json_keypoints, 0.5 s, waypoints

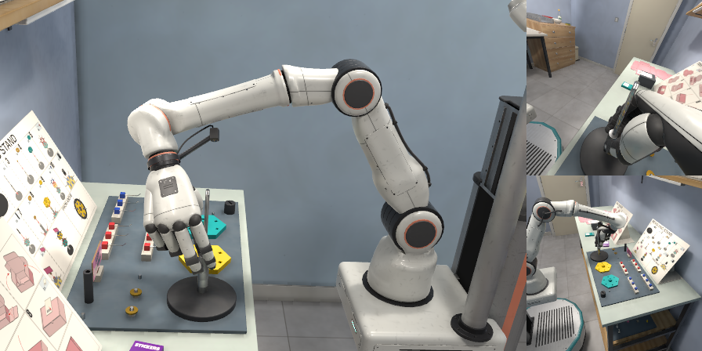R 534 140 110, -34 -1 -94, -5 100 1, 12, tips 21 49 176, 34 81 178, 8 83 178, -14 59 80, -31 59 73. Base. Camera 543 1111 721, -11 -91 -40, -99 8 9
{"arm": {"points": [574.5, 141.0, 222.4, 534.3, 124.3, 109.4, 532.8, 156.3, 109.8], "thumb": [20.9, 48.6, 176.4], "index": [34.0, 80.7, 178.2], "middle": [8.3, 83.4, 178.2], "ring": [-14.3, 58.9, 80.4], "little": [-30.8, 59.4, 72.8]}, "base": [0.0, 0.0, 0.000]}

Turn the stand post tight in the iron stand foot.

{"arm": {"points": [559.9, 111.3, 223.9, 525.3, 131.9, 110.4, 538.6, 146.8, 110.8], "thumb": [23.1, 65.4, 171.5], "index": [32.1, 71.7, 175.3], "middle": [7.9, 74.5, 174.2], "ring": [-14.1, 60.3, 79.5], "little": [-30.7, 59.2, 72.2]}, "base": [0.0, 0.1, 0.000]}
